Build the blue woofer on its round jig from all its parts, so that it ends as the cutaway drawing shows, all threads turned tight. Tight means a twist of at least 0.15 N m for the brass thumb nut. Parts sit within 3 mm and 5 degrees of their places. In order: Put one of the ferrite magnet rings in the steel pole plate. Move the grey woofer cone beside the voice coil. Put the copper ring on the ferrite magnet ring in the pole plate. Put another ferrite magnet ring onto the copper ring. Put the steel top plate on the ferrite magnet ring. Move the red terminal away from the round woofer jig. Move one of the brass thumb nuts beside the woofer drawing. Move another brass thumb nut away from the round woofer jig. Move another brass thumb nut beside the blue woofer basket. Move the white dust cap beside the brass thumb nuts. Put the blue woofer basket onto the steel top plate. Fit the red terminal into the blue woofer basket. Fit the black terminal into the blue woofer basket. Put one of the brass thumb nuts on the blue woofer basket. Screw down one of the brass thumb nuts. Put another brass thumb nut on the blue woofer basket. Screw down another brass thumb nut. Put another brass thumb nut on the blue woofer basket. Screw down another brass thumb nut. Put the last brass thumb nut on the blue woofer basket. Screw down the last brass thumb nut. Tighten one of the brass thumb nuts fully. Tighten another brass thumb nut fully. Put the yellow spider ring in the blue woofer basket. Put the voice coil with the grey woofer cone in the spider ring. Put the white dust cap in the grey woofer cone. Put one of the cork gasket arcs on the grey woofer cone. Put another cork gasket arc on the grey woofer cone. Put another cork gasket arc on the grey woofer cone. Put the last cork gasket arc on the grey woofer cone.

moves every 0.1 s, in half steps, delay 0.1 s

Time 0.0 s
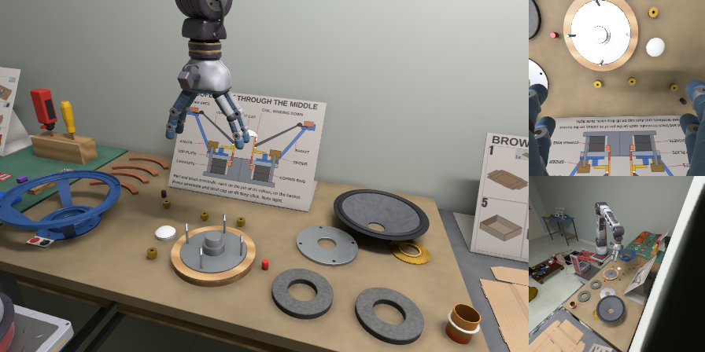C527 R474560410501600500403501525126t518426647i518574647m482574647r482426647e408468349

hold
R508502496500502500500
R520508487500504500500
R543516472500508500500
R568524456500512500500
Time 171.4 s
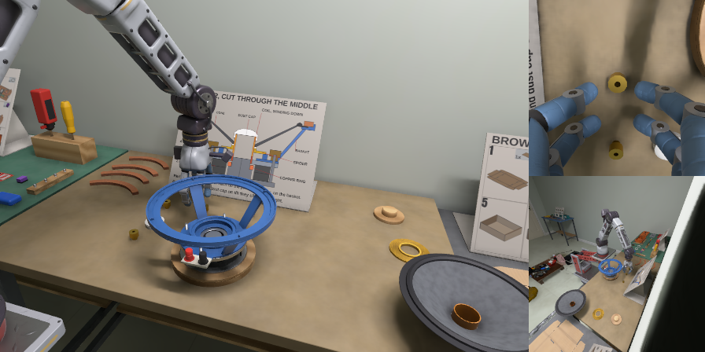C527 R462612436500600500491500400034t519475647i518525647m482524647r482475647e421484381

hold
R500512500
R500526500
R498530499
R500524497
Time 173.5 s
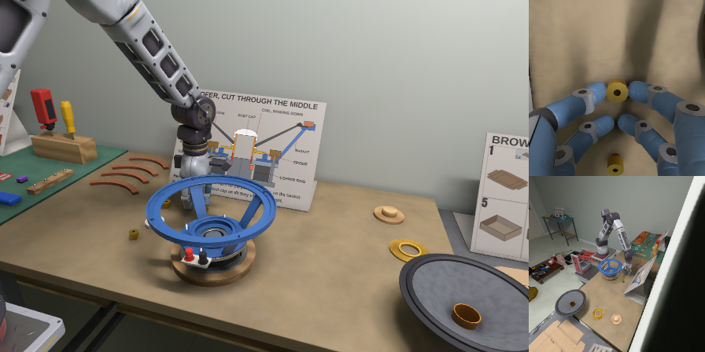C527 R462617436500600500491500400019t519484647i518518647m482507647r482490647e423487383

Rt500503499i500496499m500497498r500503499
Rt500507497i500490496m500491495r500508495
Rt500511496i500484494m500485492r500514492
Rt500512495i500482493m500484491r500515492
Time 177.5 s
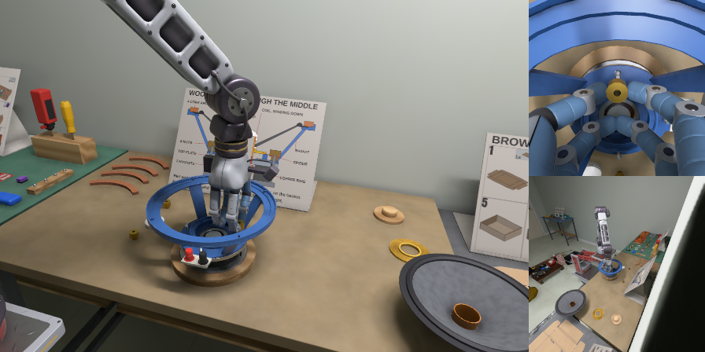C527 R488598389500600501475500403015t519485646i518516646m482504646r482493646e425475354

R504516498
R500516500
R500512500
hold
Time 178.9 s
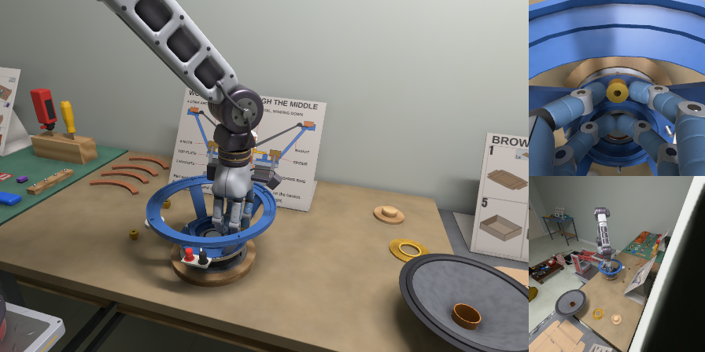C527 R489601389500600501475500403020t519483646i518519646m482506646r482491646e427476355

Rm500504500r500496500
Rt500500501i500500499m500507500r500494500
R497498500t500501500i500499500m500509500r500494500
R494494501498500499500i500498500m500507501r500495501
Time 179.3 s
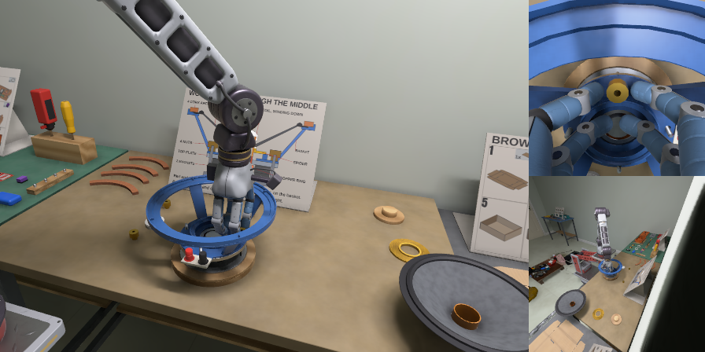C527 R489601389500600501475500403024t519481647i518521646m482511646r482487646e427476355

R490494503i500497501
R485494504i500498500
R488496503
R493498502
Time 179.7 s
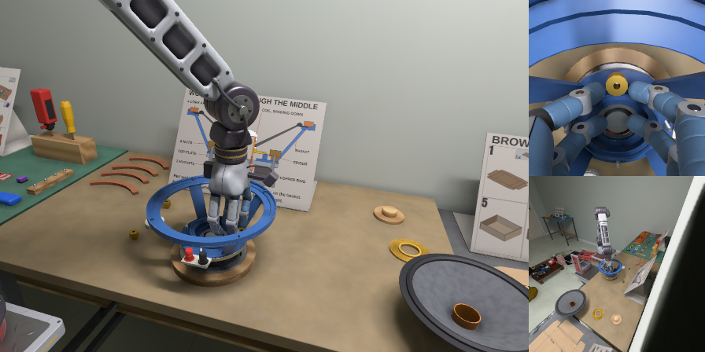C527 R487600389500600500475500403021t519482646i518519647m482517647r482482647e425476354

hold
hold
hold
R498500493t500503500i500497500m500497500r500504500
R498500486t500503499i500495498m500495498r500505498
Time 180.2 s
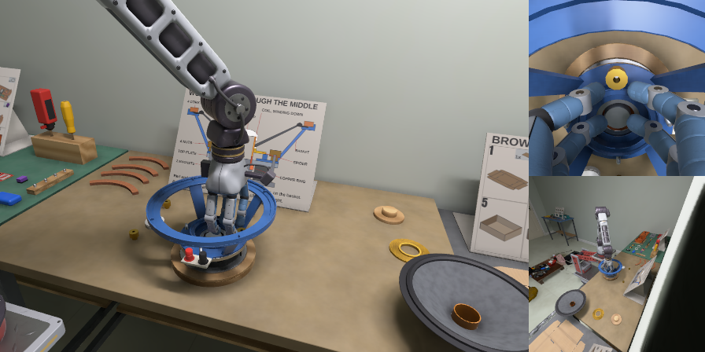C527 R486600389500600500475500403020t519482646i518518646m482517647r482482647e425475354

R520500483t500514495i500480492m500479491r500521491
R542500487t500500501i500499500m500499500r500501500
R542502501t501506498i500498500m500498500r500502500
R518506519i500499500m500499500r500501500
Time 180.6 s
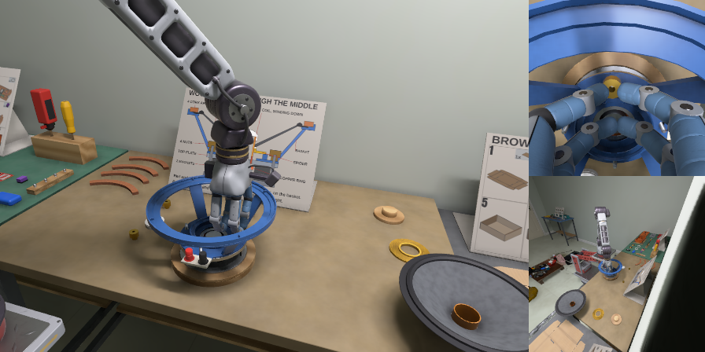C527 R490599387501600500475500403006t518486645i518508643m482507643r482493643e426476354

R482502527t500506498i500494498m500494498r500506498
R457500518t500505499i500493498m500493498r500507498
R453502500t500505499i500487496m500493498r500507498
R479504484t500495503i500498501m500508503r500493503
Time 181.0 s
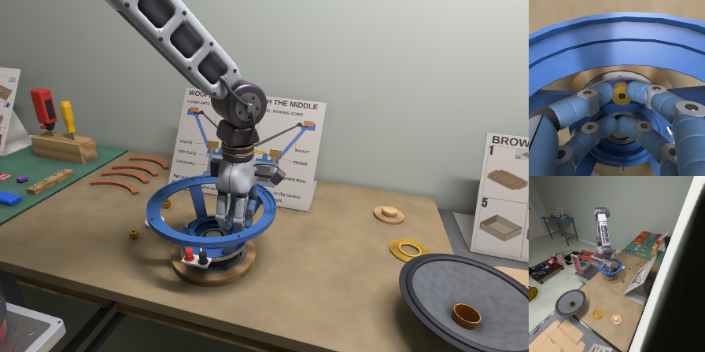C527 R489599390501600499475500403009t519491644i518516646m482506644r482493644e426476355

R517504478r500492503
R542504481t500495502m500507502r500493502
R540506500t501497501
R518508519
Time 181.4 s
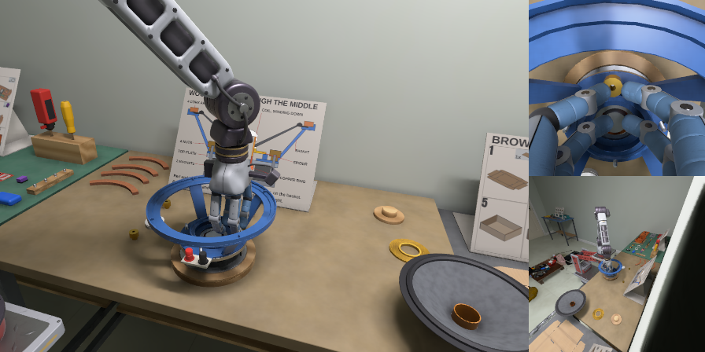C527 R490599387501600500475500403010t518487646i518513647m482513646r482487646e426476354

R482502527
R460500517t500501500
R457502498
R482502481i500491497
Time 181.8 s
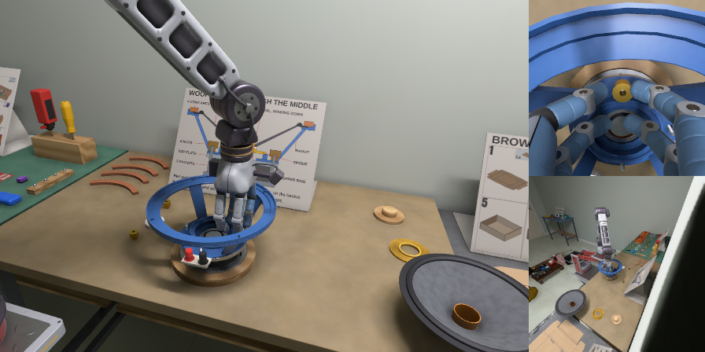C527 R489600390500600500475500403020t519485647i518521649m482514646r482486647e426476355

R518498473
R542500481i500498499
R540502500i500501500
R518502519t501506498i500501501
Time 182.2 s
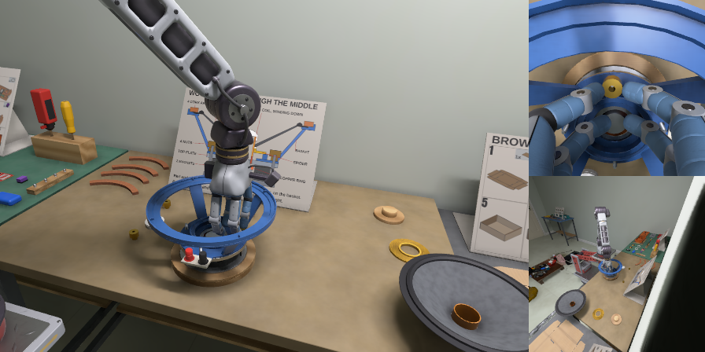C527 R490600387501600500475500403016t518481648i518513646m482514646r482486647e426476354

R484500528
R458500519t500501500
R457502498t500499500
R479506482i500493499
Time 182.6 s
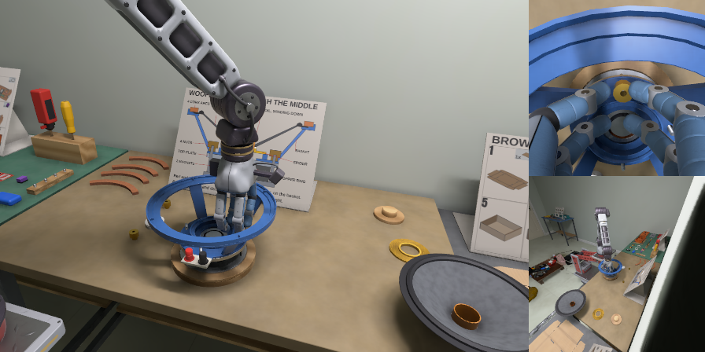C527 R489599390501600499475500403016t519487646i518519648m482514646r482486647e426476355

R518502473
R542500481i500499499
R540502500t500504499
R517504520i500501500
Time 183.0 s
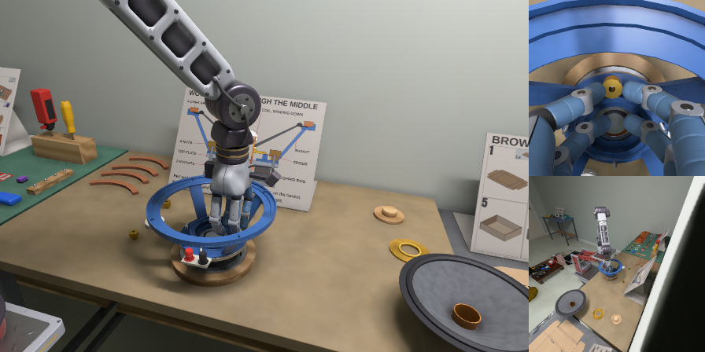C527 R490600387501600500475500403014t518483647i518513647m482514646r482486647e426476354

R484500528t500502500
R460500517
R457502498t500499500
R479506482t500499500i500494499
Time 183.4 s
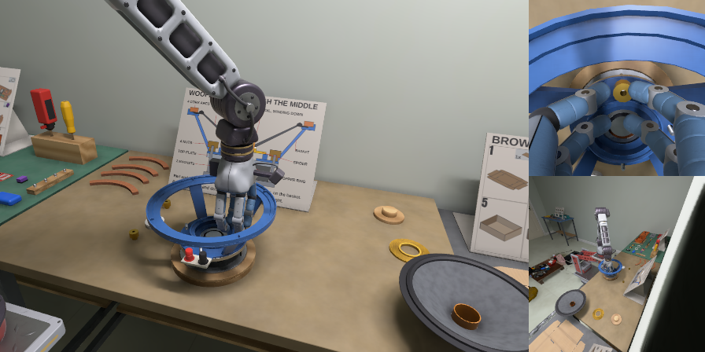C527 R489599390501600500475500403016t518487646i518519647m482514646r482486647e426476355

R516504475
R542500481i500499500
R540502500
R518502519t501505499i500501500
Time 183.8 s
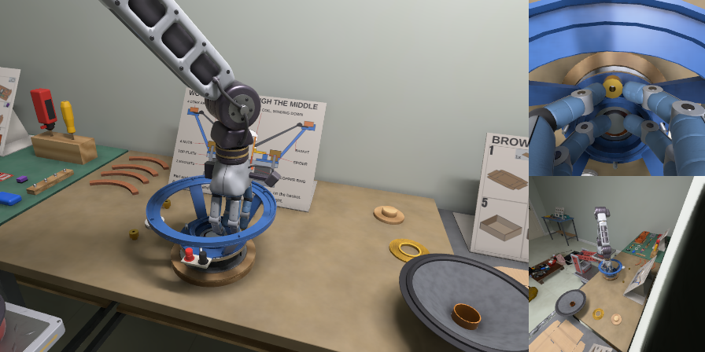C527 R490600387501600500475500403015t518482647i518513646m482514646r482486647e426476354

R484500528t500502500
R460500517
R457502498i500496499
R479504482i500494499
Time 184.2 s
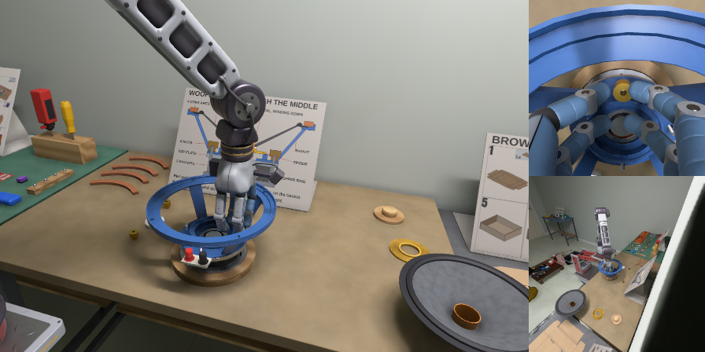C527 R489600390501600500475500403016t518487647i518519647m482514646r482486647e426476355

R516502475i500496500
R542500481i500499500
R540502500t501502499
R518506519
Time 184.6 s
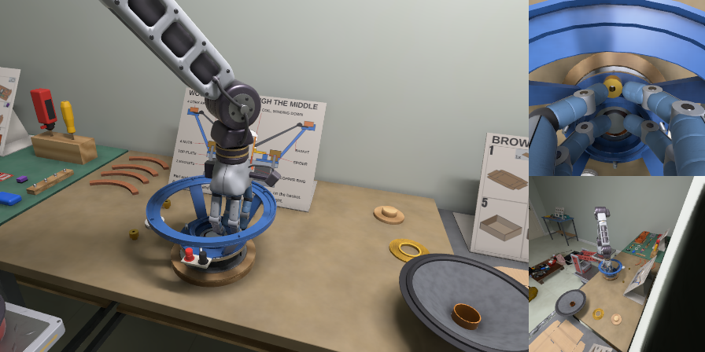C527 R490599387501600500475500403011t517486647i518513646m482514646r482486647e426476354

R486502525
R464500515
R465500506
hold
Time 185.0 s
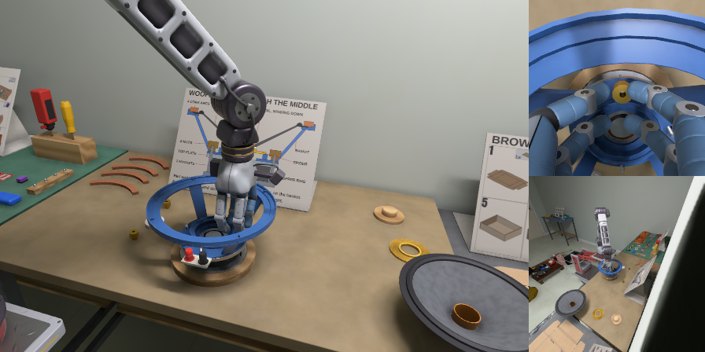C527 R490600390501600500475500403015t518486646i518518647m482514646r482486647e426476355

Ri500495500
R497504500
Ri500495500
R499504502
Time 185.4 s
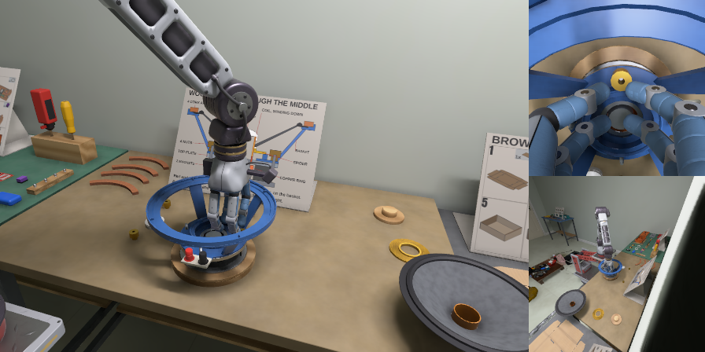C527 R487600390501600499475500403014t518486646i518516647m482514646r482486647e425476355

hold
R500504500i500495499
R494504491
R493504480
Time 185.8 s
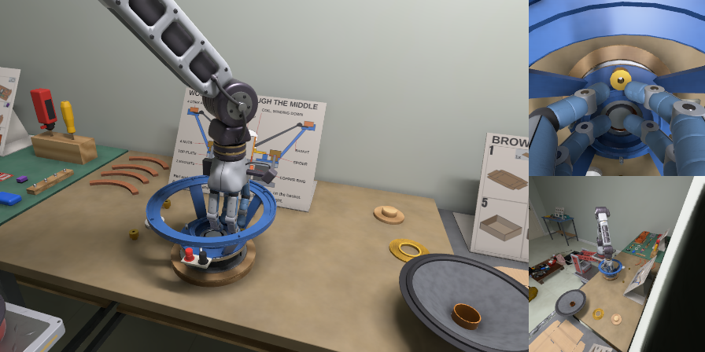C527 R487600390501600499475500403012t518486646i518515647m482514646r482486647e425475355

R514504478
R539502484i500501500
R539504502i500503501
R518504519t501500501
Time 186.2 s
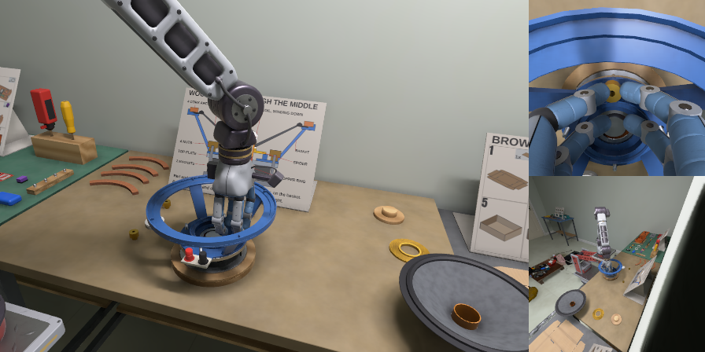C527 R491600387501600500475500403009t518486646i518511646m482514646r482486647e426476354

R484500525
R460500517i500501500
R458502499
R480504483i500495499
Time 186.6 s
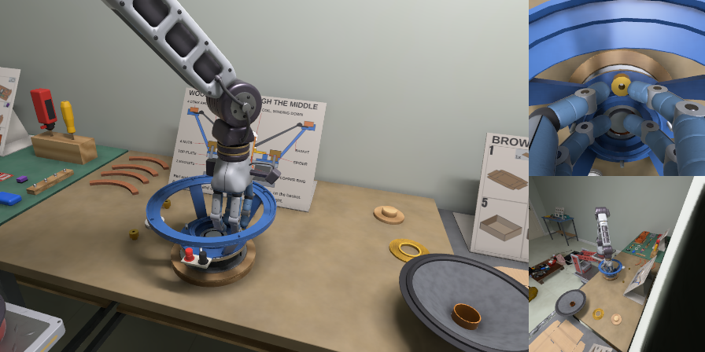C527 R488600390501600500475500403015t519486647i518518647m482514646r482486647e426476355

R516502475i500496499
R542500481i500499500
R540502500
R518504519
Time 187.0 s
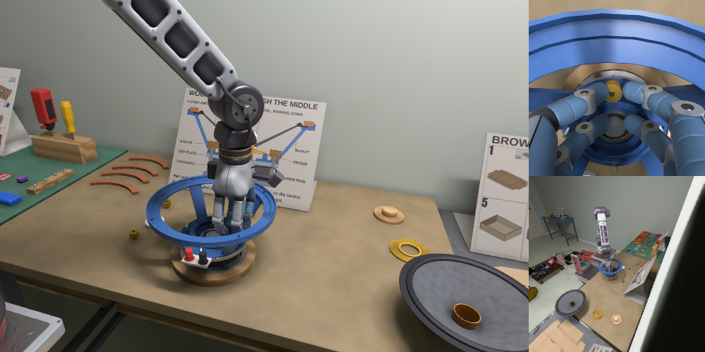C527 R491600387501600500475500403012t518486647i518514647m482514646r482486647e426476354

R482502527
R457500518
R457502498
R482504481i500495499
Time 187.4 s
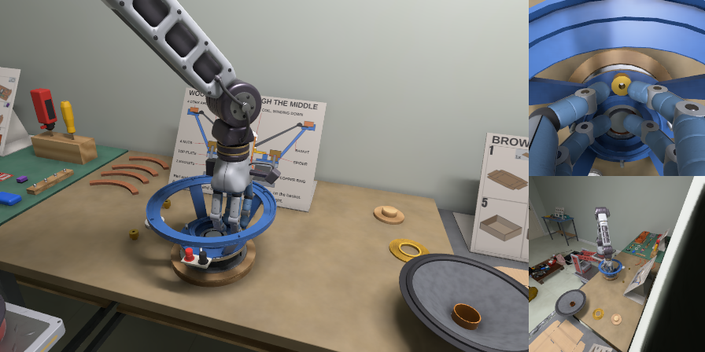C527 R487600390501600500475500403015t519486647i518517647m482514646r482486647e426476355

R518502473
R540500483
R539502502t500502499
R520504520i500501500
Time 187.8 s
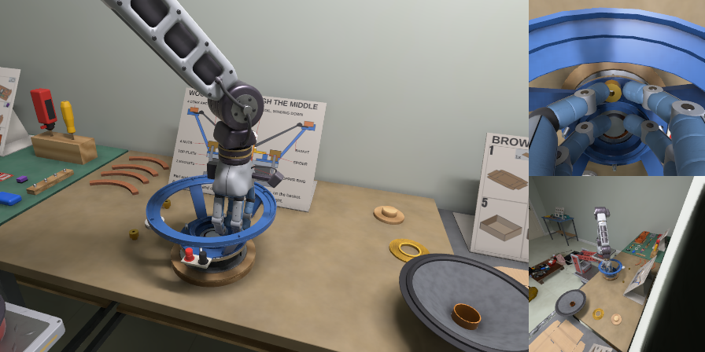C527 R491600387501600500475500403011t518486647i518514647m482514646r482486647e426476354

R485502526
R460500517
R457502498i500496499
R479504482
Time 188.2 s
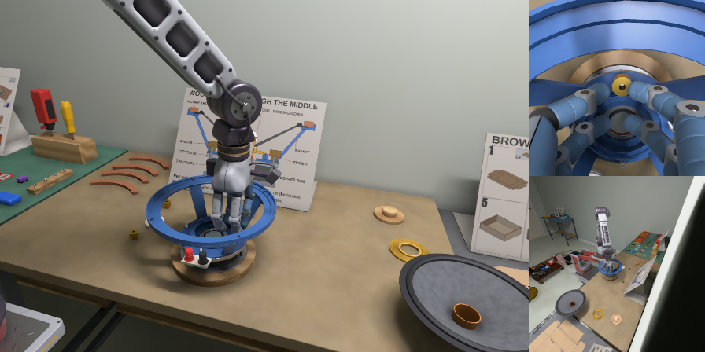C527 R488600390501600500475500403015t518486646i518517647m482514646r482486647e426476355

R515502474
R542500481
R540502503t501501500
R520504520
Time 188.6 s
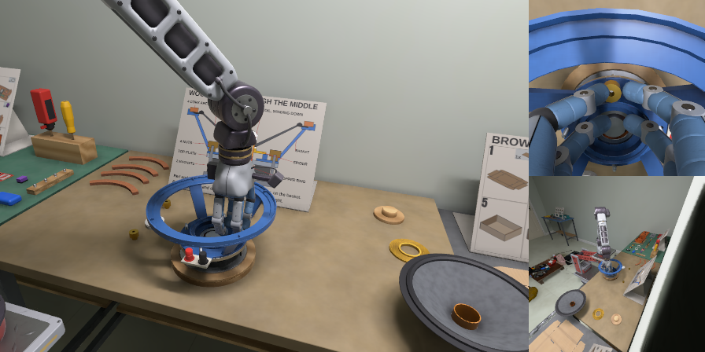C527 R491600387501600500475500403012t518486646i518514646m482514646r482486647e426476354

R482500527
R458500516i500501500
R457502498i500497499
R479506482i500496500
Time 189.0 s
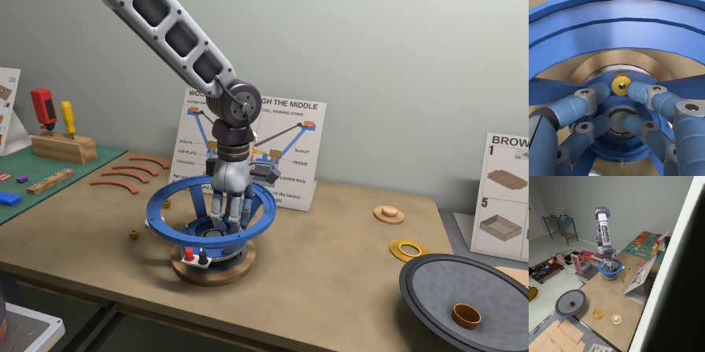C527 R488600390501600500475500403014t519486646i518517647m482514646r482486647e426476355

R516502475
R543500482i500499500
R542502501
R517504520
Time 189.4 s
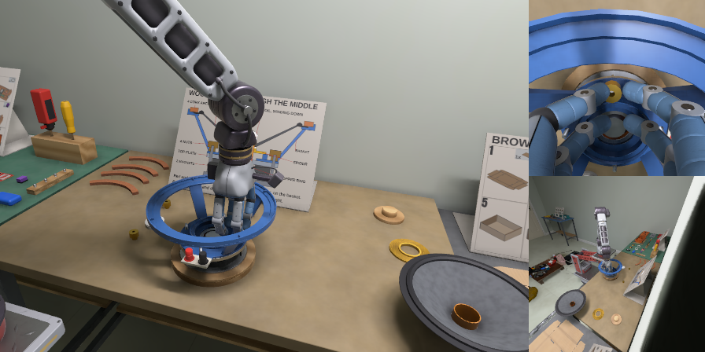C527 R491600387500600500475500403011t518486646i518514647m482514646r482486647e426476354

R482500527
R458500516
R457502498
R479504482
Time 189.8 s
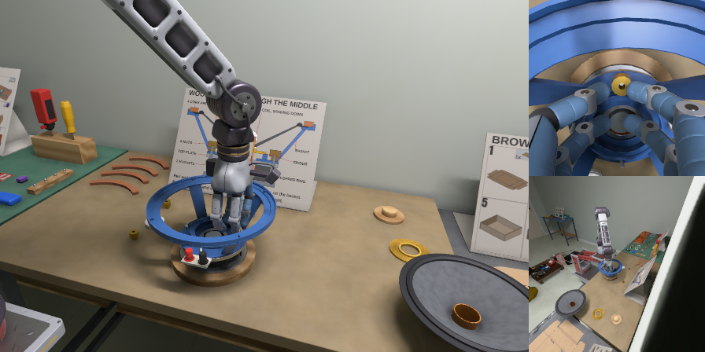C527 R488600390501600500475500403014t519486646i518516647m482514646r482486647e426476355

R516502475
R543500482
R542502501
R518504519
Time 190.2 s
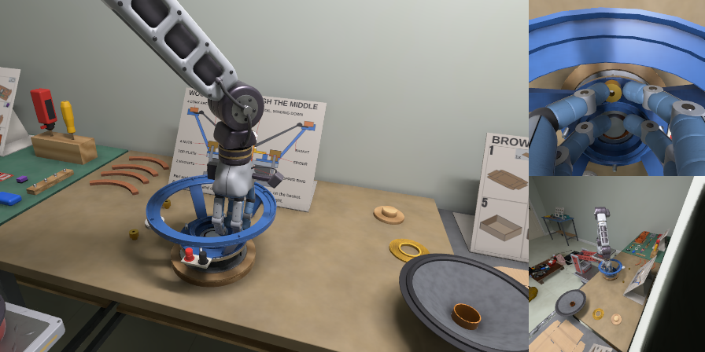C527 R491600387500600500475500403011t518486646i518514646m482514646r482486647e426476354

R485500524
R464500515
R465502506
hold
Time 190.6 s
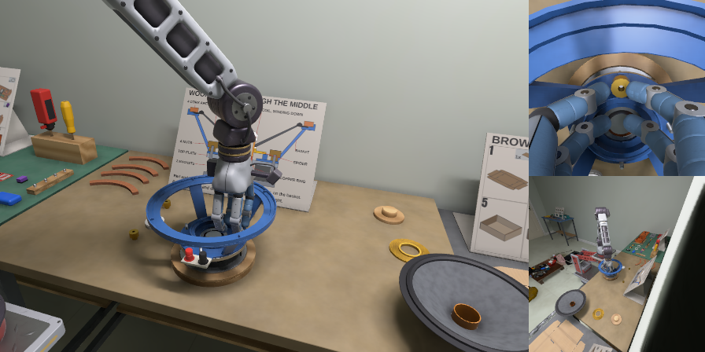C527 R488600390501600500475500403014t519486646i518517647m482514646r482486647e426476355

Ri500496500
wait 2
R494502491i500496499
R494502481
R517500478
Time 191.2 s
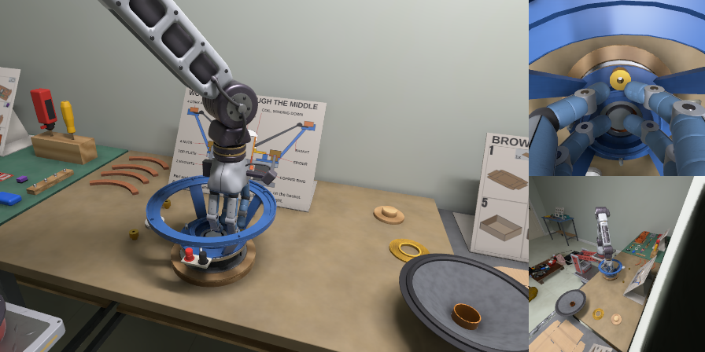C527 R487600390500600500475500403012t519486646i518514647m482514646r482486647e425475355

R539500484i500501500
R539502502t500501500
R517504520
R482500527i500501500
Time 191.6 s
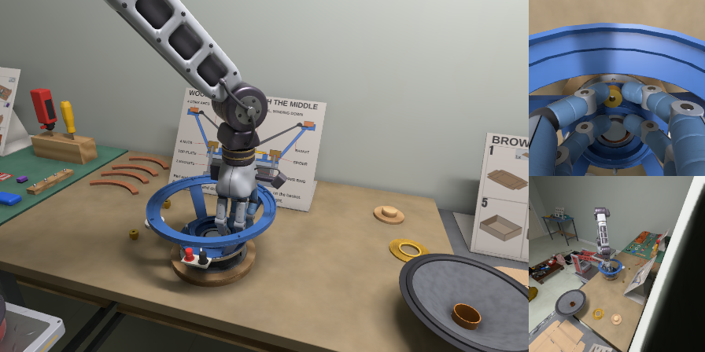C527 R492600387500600500475500403011t518486646i518513646m482514646r482486647e428477354

R458500519
R458502499
R480504480i500495499
R516500472
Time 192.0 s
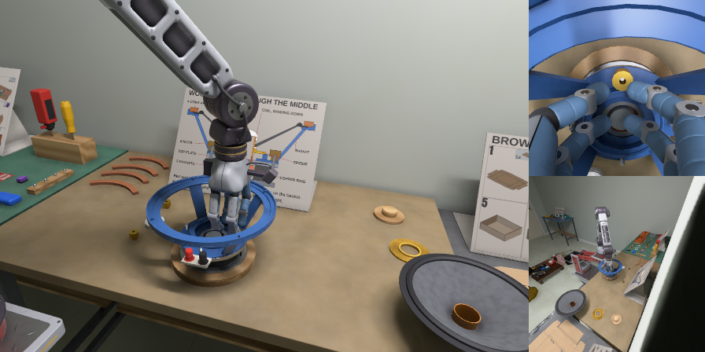C527 R487600390501600499475500403014t518486647i518516647m482514646r482486647e425475355

R542500481i500499500
R540502503
R519504522
R482500527
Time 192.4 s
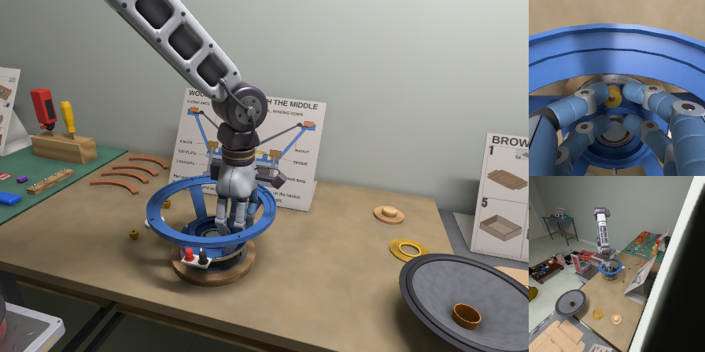C527 R492600387500600500475500403012t518486647i518514646m482514646r482486647e428477354

R457500518
R457502498
R480504480i500496499
R518500473
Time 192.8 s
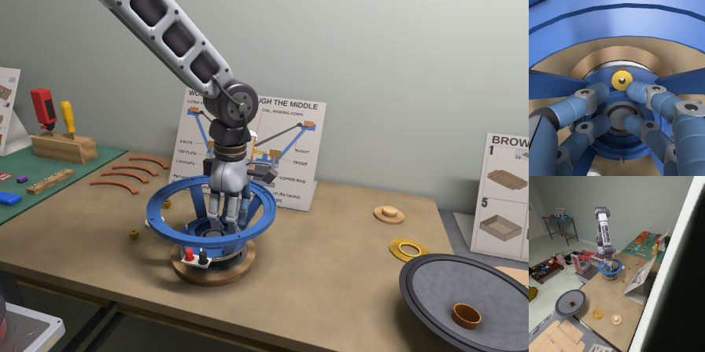C527 R487600390501600500475500403014t518486647i518516647m482514646r482486647e425475355

R540500483
R540504503
R519504522
R482500527
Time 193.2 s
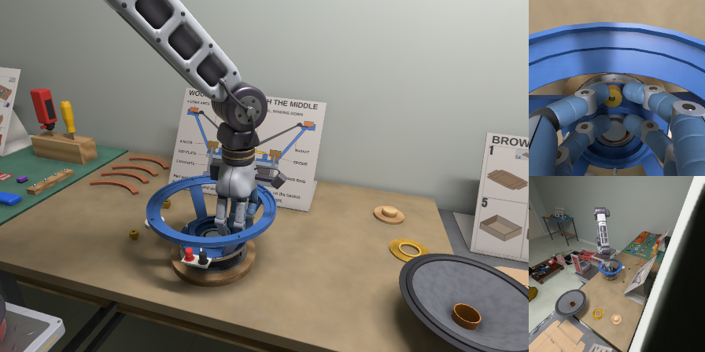C527 R492600387500600500475500403012t518486646i518514646m482514646r482486647e428477354

R457498518
R455500497
R480504480
R518502473
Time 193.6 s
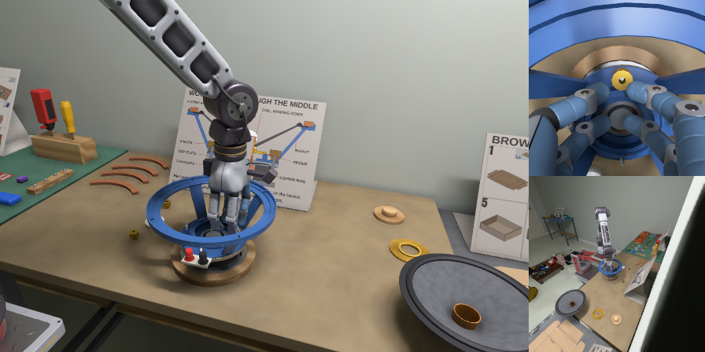C527 R487600390501600500475500403013t518486647i518516647m482514646r482486647e425475355

R542500484
R540502503
R517504520
R482500527
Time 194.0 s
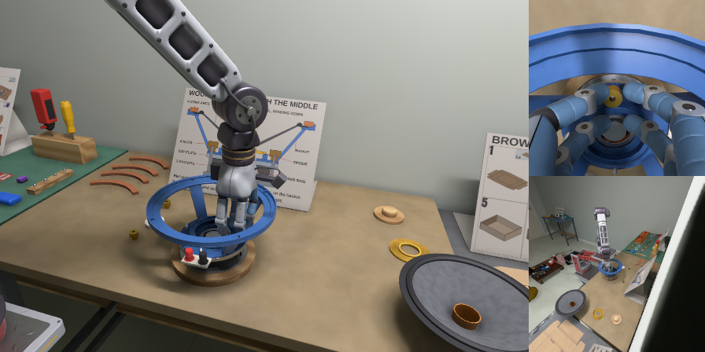C527 R492600387500600500475500403012t518486647i518514646m482514646r482486647e428477354

R458500519
R457502498
R479504482
R518502473i500497500
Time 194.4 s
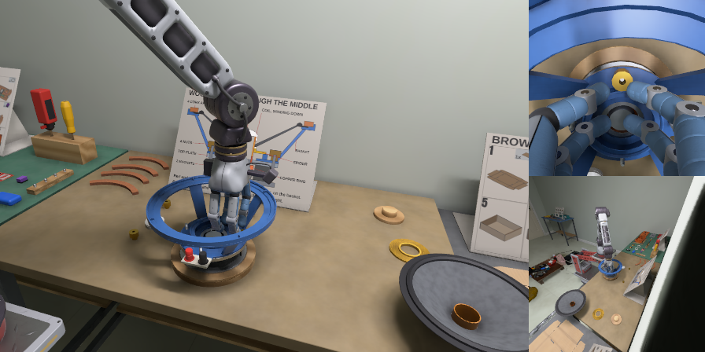C527 R487600390501600499475500403014t518486647i518516647m482514646r482486647e425475355

R542500481i500499500
R539502502
R517504520
R486500525
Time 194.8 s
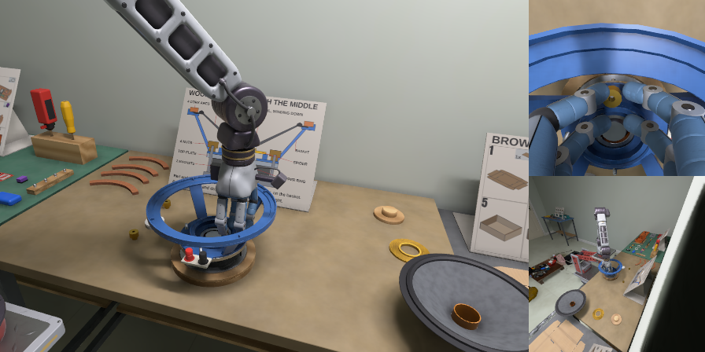C527 R492600387500600500475500403011t518486647i518514646m482514646r482486647e428477354

R465500514
R462502507
hold
Ri500496500
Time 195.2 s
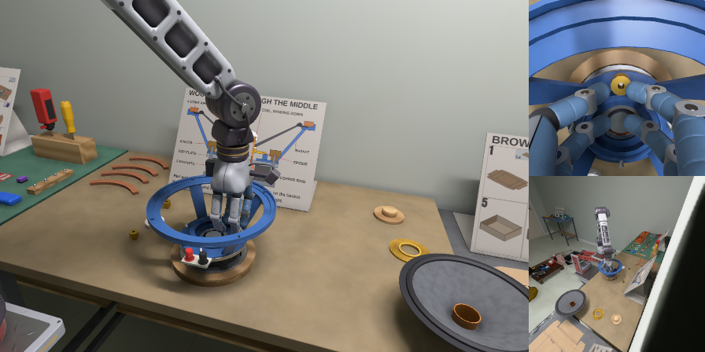C527 R488600390501600500475500403014t518486647i518517647m482514646r482486647e426476355

hold
Rt500498500i500497499m500502500r500498500
Rt500494500i500501499m500506500r500494500
Rt500491500i500506499m500509500r500491500
Rt500491500i500509499m500509500r500491500
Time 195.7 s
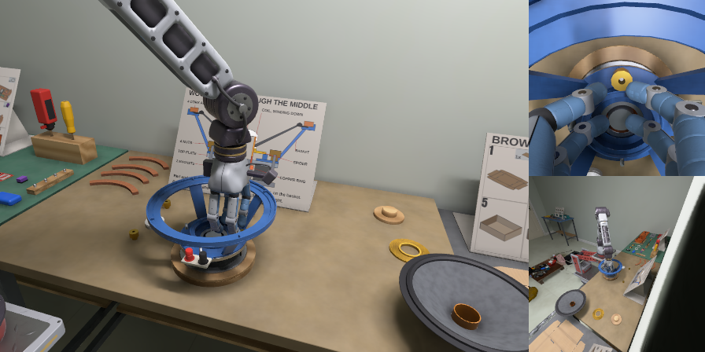C527 R487600390501600500475500403019t518482647i518517646m482517646r482483647e426476355

Ri500510500
Ri500505500
R498496499i500501501
R500482497
